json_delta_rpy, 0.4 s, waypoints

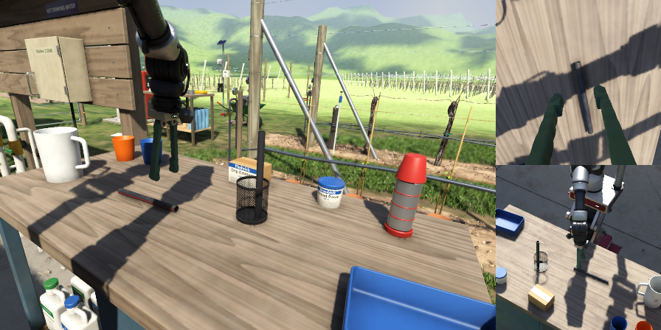R 628 235 107, -1 13 -99, -100 -9 0, 52. Camera 198 -282 345, 81 50 -32, 53 -84 3

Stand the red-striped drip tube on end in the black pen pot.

{"arm": {"position": {"x": -2.9, "y": 4.8, "z": -7.9}, "rotation": {"roll": 4.2, "pitch": 0.5, "yaw": -0.4}}}
